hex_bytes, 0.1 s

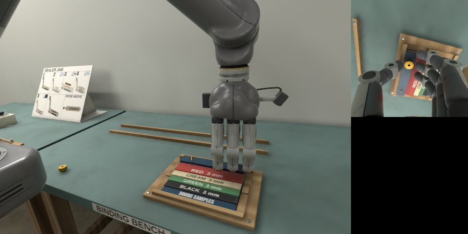R 114 244 413, 0 100 0, -27 0 -96, 28, tips 0 -26 176, 30 24 178, 0 25 178, -30 24 178. Base. Camera 302, -3 31 95, 100 8 0

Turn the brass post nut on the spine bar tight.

8017FE8058077F8578D17800800800800800800800800800800800800800800800
